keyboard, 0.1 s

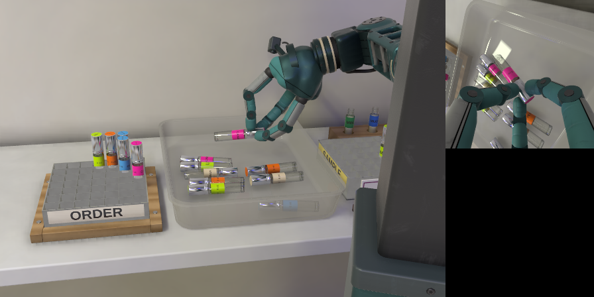R 64 361 847, -55 83 2, 83 55 0, 12, tips 0 -10 149, 15 8 152, -14 8 151. Base. Camera 427, 0 43 90, 100 -1 0

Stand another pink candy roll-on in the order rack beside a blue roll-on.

> a1 r4 s1 i2 q1 l1 x12 middle 1 0 0
